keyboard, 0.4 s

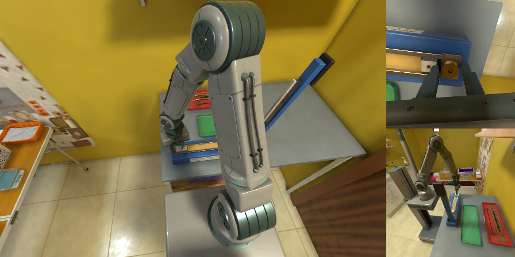R -74 672 377, 0 100 0, -94 0 -34, 36. Base. Head -8 54. Camera 760, 0 81 59, 100 0 0

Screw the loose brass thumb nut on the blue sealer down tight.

> x25
